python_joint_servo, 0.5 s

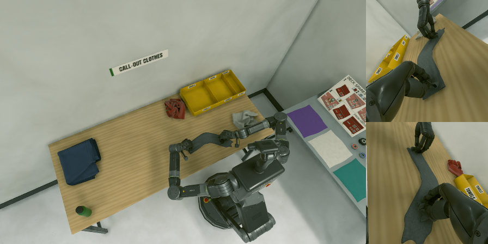R joints 74 46 -93 130 38 -57 50, 371 -59 25, 3 3 -100, 71 70 4, 0, tips 14 50 120, 24 58 126, 4 59 126, -13 52 122, -28 53 109. L joints 37 53 -36 99 98 -69 -56, 438 215 23, 3 -16 -99, -17 97 -16, 0, tips 15 -50 120, 22 -56 125, 4 -56 125, -13 -50 122, -27 -52 109. Torso joints 257. Base. Camera -95 632 1736, 40 -25 -88, -47 -88 4
right.servo_j([1.284, 0.809, -1.629, 2.265, 0.667, -0.994, 0.875])
right.gripper.move(0.000)
right.move_thumb(0.014, 0.050, 0.120)
right.move_index(0.024, 0.058, 0.126)
right.move_middle(0.004, 0.059, 0.126)
right.move_ring(-0.013, 0.052, 0.122)
right.move_little(-0.028, 0.053, 0.109)
left.servo_j([0.643, 0.926, -0.621, 1.732, 1.704, -1.203, -0.978])
left.gripper.move(0.000)
left.move_thumb(0.015, -0.050, 0.120)
left.move_index(0.022, -0.056, 0.125)
left.move_middle(0.004, -0.056, 0.125)
left.move_ring(-0.013, -0.050, 0.122)
left.move_little(-0.027, -0.052, 0.109)
torso.move(0.257)
base.move(0.000, 0.000, 0.000)

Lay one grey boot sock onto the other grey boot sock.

right.servo_j([1.271, 0.817, -1.633, 2.269, 0.651, -0.989, 0.877])
right.gripper.move(0.018)
right.move_thumb(0.015, 0.026, 0.125)
right.move_index(0.021, 0.063, 0.125)
right.move_middle(0.004, 0.064, 0.125)
right.move_ring(-0.013, 0.063, 0.122)
right.move_little(-0.028, 0.064, 0.109)
left.servo_j([0.636, 0.930, -0.618, 1.726, 1.709, -1.202, -0.989])
left.gripper.move(0.019)
left.move_thumb(0.015, -0.026, 0.125)
left.move_index(0.021, -0.065, 0.125)
left.move_middle(0.004, -0.064, 0.126)
left.move_ring(-0.013, -0.064, 0.122)
left.move_little(-0.028, -0.065, 0.109)
